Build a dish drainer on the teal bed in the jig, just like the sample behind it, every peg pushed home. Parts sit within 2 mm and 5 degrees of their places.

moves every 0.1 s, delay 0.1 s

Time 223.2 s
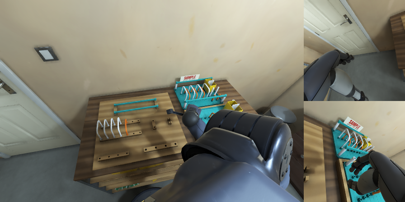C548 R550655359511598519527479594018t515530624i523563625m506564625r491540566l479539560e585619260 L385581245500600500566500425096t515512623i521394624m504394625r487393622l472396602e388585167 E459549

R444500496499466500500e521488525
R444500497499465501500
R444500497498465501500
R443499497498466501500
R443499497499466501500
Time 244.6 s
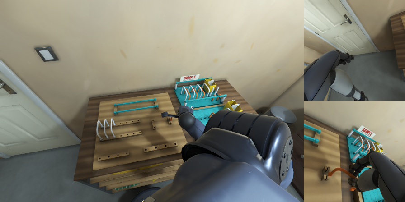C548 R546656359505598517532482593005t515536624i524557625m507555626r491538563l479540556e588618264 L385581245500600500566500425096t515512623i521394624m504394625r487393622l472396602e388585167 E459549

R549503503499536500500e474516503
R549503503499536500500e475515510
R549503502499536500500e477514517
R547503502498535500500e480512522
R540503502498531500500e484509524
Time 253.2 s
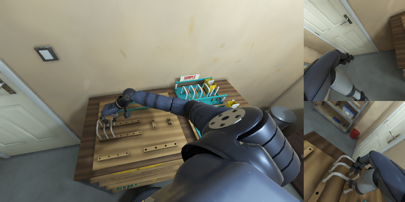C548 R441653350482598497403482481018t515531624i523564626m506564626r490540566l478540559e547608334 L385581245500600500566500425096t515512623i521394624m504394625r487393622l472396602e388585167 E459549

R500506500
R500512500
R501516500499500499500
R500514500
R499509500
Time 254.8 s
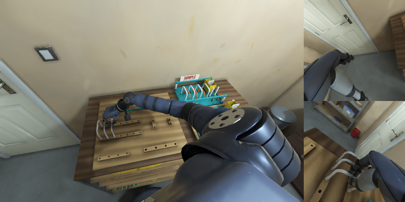C548 R441660350483599496403483481004t515535625i524555626m506555626r490540566l478540559e546609332 L385581245500600500566500425096t515512623i521394624m504394625r487393622l472396602e388585167 E459549

Rl500500498
Rr500500497
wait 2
Rr500499500l501500499
Rr500499500
hold
Rr500499500
hold
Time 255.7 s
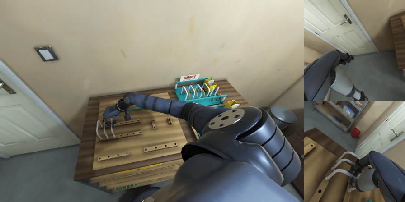C548 R441660350483599496403483481005t515536625i523555626m506556625r490539563l479540557e546609332 L385581245500600500566500425096t515512623i521394624m504394625r487393622l472396602e388585167 E459549

Ri500499500
hold
hold
hold
R500494500
R500487500
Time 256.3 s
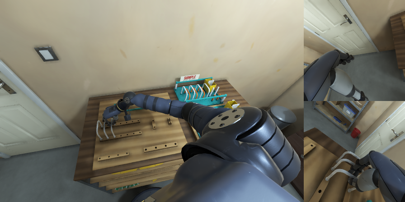C548 R441660350483599496403483481005t515536625i524556626m506556625r490539563l479540556e546609332 L385581245500600500566500425096t515512623i521394624m504394625r487393622l472396602e388585167 E459549

R500477500
R501472500
R505479501500502500500r500499500
R511489503500506500500
R524495506500513500500
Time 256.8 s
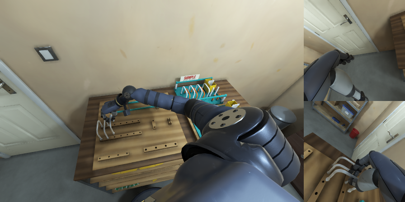C548 R442649350483599497403483483005t515536625i524556626m506556625r490538563l479540556e548606335 L385581245500600500566500425096t515512623i521394624m504394625r487393622l472396602e388585167 E459549

R538495510500521500500r500499500
R552494511500527500500e555496485
R560493512500531500500e559494478
R563493512500534500500
R563493512500534500500
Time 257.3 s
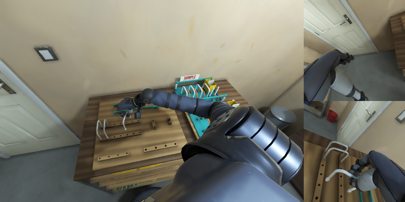C548 R470645357483598506408482534005t515536625i524556626m506556625r490537563l479540556e578603326 L385581245500600500566500425096t515512623i521394624m504394625r487393622l472396602e388585167 E459549

R562494511500534500500
R562494510500534499500e538497463
R564494510500535499500
R565494509500535499500
R564494508500535499500
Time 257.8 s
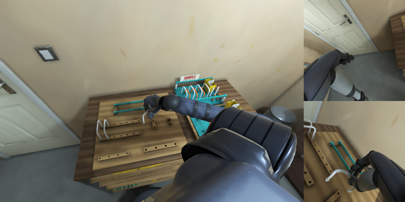C548 R500642362488598514440482578005t515536625i524556626m506556625r490537563l479540556e596600311 L385581245500600500566500425096t515512623i521394624m504394625r487393622l472396602e388585167 E459549

R564494508499535498500
R565495507499535498500
R565495506500535499500
R565495504500535499500
R565495503499535499500e498508473
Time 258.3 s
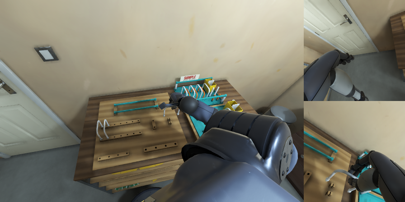C548 R534638365498598518497482598005t515536625i524556626m506556625r490537563l479540556e603603289 L385581245500600500566500425096t515512623i521394624m504394625r487393622l472396602e388585167 E459549

R565495502499535498500e496508480
R565495502499535498500e494509484
R565495501499535499500e492509489
R565495500499535499500e492509494
R565496499499535499500e492508499
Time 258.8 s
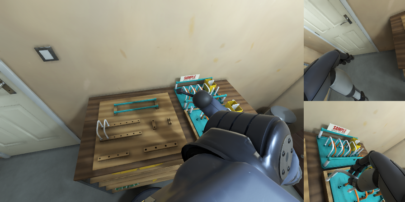C548 R572634367510598514561482577005t515536625i524556626m506556625r490537563l479540556e600608277 L385581245500600500566500425096t515512623i521394624m504394625r487393622l472396602e388585167 E459549

R565495498499535500500e493507504
R564495497499535500500e494505509
R561496497499533500500e495504512
R551498497499528499500e496502512
R539503496498521500500e497502510
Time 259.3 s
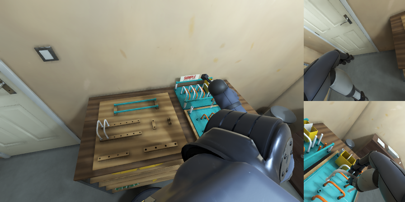C548 R605630366516598507594482530005t515536625i524556626m506556625r490537563l479540556e598610281 L385581245500600500566500425096t515512623i521394624m504394625r487393622l472396602e388585167 E459549

R523516497498513500500e496504503
R511528498499506500500e494506497
R503536499e493508492
R500538499e492508492
R500529499e494506495
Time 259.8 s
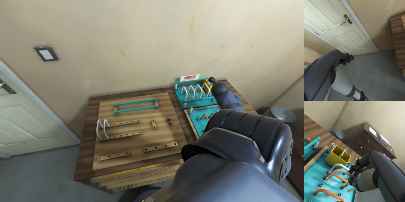C548 R611642365517599503597483519005t515536625i524556626m506556625r490537563l479540556e596612280 L385581245500600500566500425096t515512623i521394624m504394625r487393622l472396602e388585167 E459549

R500517499e496503497
R500507500
hold
hold
hold
R500503499501502500500
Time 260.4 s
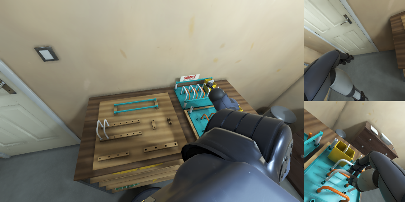C548 R611649365517599503597483519005t515536625i524556626m506556625r490537563l479540556e594614279 L385581245500600500566500425096t515512623i521394624m504394625r487393622l472396602e388585167 E459549

R500507498503503501500
R499509498
R500507499
R500506500
R500507500
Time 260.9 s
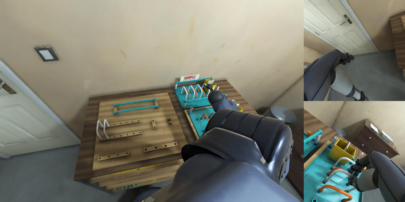C548 R611653364516599505597483516005t515536625i524556626m506556625r490537563l479540556e592616277 L385581245500600500566500425096t515512623i521394624m504394625r487393622l472396602e388585167 E459549

R500507500
R500506500
R500505500
R500504500
hold
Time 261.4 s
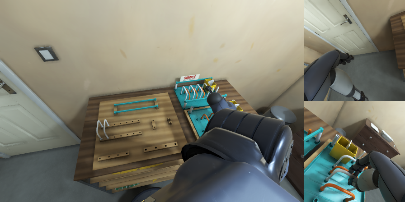C548 R611655364516599505597483516005t515536625i524556626m506556625r490537563l479540556e591616277 L385581245500600500566500425096t515512623i521394624m504394625r487393622l472396602e388585167 E459549

R500501500
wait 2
Rt500501500i500499500
Rt500499500i500499500m500500501
Rt500498500i500502500m500502500
Rt500497500i500503500m500503500
Rt500496500i500505500m500505500
Rt500496500i500508500m500506500r500501501l500500501
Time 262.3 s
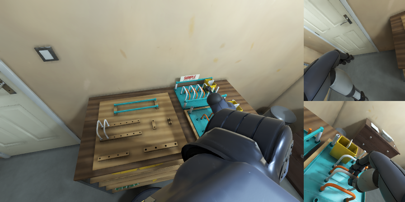C548 R611656364516599505597483516009t515534625i524558626m506558625r490537563l479540556e591617277 L385581245500600500566500425096t515512623i521394624m504394625r487393622l472396602e388585167 E459549

Ri500506500m500504500r500502502l500500502
hold
Ri500500499r500502502l500500502
hold
hold
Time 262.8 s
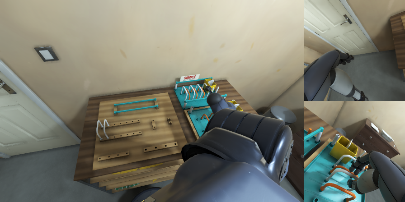C548 R611656364516599505597483516018t515530625i524563625m506563625r491540566l479540559e591617277 L385581245500600500566500425096t515512623i521394624m504394625r487393622l472396602e388585167 E459549

hold
R500494500
R499487500
R496481499500498500500e506495501
R490480499500495500500e507494498
R476487497500488500500e506496491
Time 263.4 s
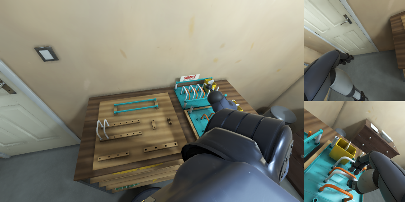C548 R610650364516599506597483518018t515530625i524563625m506563625r491540566l479540559e593615277 L385581245500600500566500425096t515512623i521394624m504394625r487393622l472396602e388585167 E459549

R460496496500480500500e504497485
R447502494499473500500e505496481
R438502494499468500500e507493483
R434502493500466501500e508492487
R434502493500466501500e509491492
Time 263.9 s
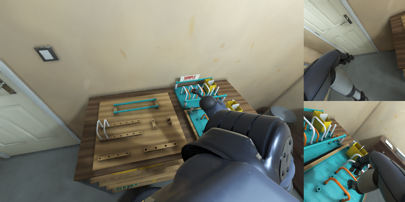C548 R588648362514599511583483553018t515530625i524563625m506563625r491540566l479540559e595613270 L385581245500600500566500425096t515512623i521394624m504394625r487393622l472396602e388585167 E459549

R434503494499466501500e509491500
R433503494499465501500e509491507
R433503494500465501500e508493513
R434502494500466501500e507494520
R434502495500466502500e505494527
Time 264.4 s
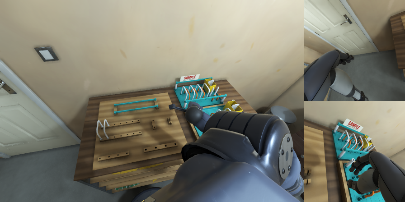C548 R552650359505599516535484592018t515530625i524563625m506563625r491540566l479540559e600609271 L385581245500600500566500425096t515512623i521394624m504394625r487393622l472396602e388585167 E459549

R433502495499465502500
R433502495499465501500
R433502495500465501500
R433502496500465502500
R433502496499466502500
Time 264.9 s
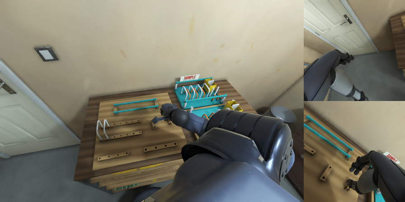C548 R516651355494599514474485595018t515530625i524563625m506563625r491540566l479540559e599608289 L385581245500600500566500425096t515512623i521394624m504394625r487393622l472396602e388585167 E459549

R434502496499466501500
R434502496500465501500
R433501496500465502500
R433501497499466502500
R433501497499466502500
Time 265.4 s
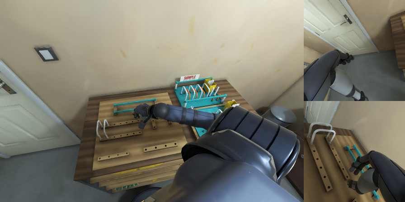C548 R480652352486599507423485562018t515530625i524563625m506563625r491540566l479540559e584608315 L385581245500600500566500425096t515512623i521394624m504394625r487393622l472396602e388585167 E459549

R433501497500466502500
R433501497500466502500
R435501498499467502500
R443500498499472502500
R454499498500477502500
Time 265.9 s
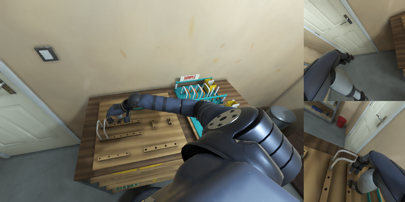C548 R445654349484599496401484505018t515530625i524563625m506563625r491540566l479540559e554606334 L385581245500600500566500425096t515512623i521394624m504394625r487393622l472396602e388585167 E459549

R471499499500485501500
R486499500500493501500
R496499500
hold
R500500500500500500500
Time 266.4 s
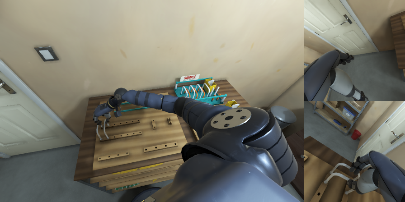C548 R431653348484598491403483482018t515530625i524563625m506563625r491540566l479540559e537605337 L385581245500600500566500425096t515512623i521394624m504394625r487393622l472396602e388585167 E459549

hold
R499501500
R500506501
R500512500
R500515500500499500500
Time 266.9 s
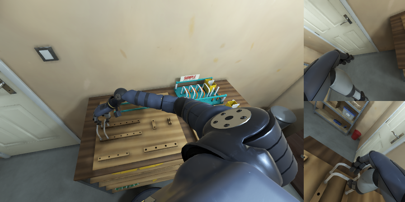C548 R431654348484598491403483482018t515530625i524563625m506563625r491540566l479540559e537605336 L385581245500600500566500425096t515512623i521394624m504394625r487393622l472396602e388585167 E459549

R500514500
R500509500
hold
hold
hold
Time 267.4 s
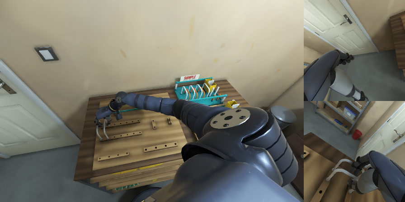C548 R431660348484598491403483481018t515530625i524563625m506563625r491540566l479540559e536607335 L385581245500600500566500425096t515512623i521394624m504394625r487393622l472396602e388585167 E459549

hold
Rt500505500i500497500m500496500
Rt500506500i500496500m500495500
Ri500496500m500495500
Rt500505500i500496500m500495500
Rt500505500i500496500m500495500
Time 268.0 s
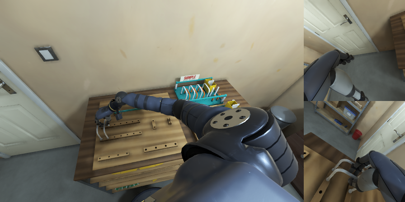C548 R431660348484598491403483481008t515536625i524559625m506558625r491540566l479540559e536607335 L385581245500600500566500425096t515512623i521394624m504394625r487393622l472396602e388585167 E459549

Rt500505500i500496500m500494500
Rt500500499i500495500m500499499
Rt501505498i499499499m500498498r499501499
Ri499500499r499501498l500500499
Rl500500498
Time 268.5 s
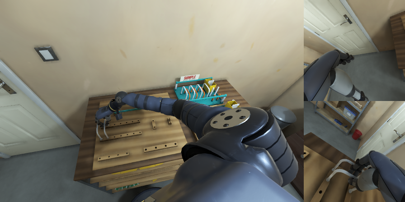C548 R431660348484598491403483481004t515537625i524557625m507556625r490540565l479540559e536607335 L385581245500600500566500425096t515512623i521394624m504394625r487393622l472396602e388585167 E459549

Rr500500498
hold
hold
Rt500503500m500499500r500499500
hold
Rt500503499
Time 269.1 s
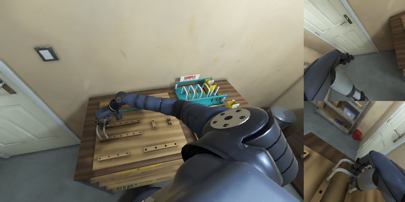C548 R431660348484598491403483481005t515537625i523558625m507557626r490540564l478540557e536607335 L385581245500600500566500425096t515512623i521394624m504394625r487393622l472396602e388585167 E459549

Rm500498499r500499500
hold
hold
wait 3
R500494500
R500486500
